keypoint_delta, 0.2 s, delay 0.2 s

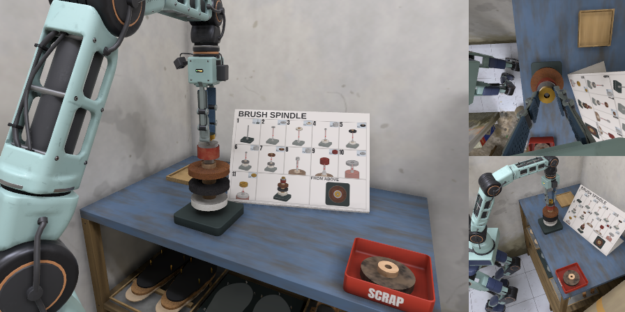R -67 192 783, 0 100 0, 26 0 96, 36. Base. Camera 443, 0 31 95, 100 0 0

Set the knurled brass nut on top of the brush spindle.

R501501500471500531531500469 B500500500
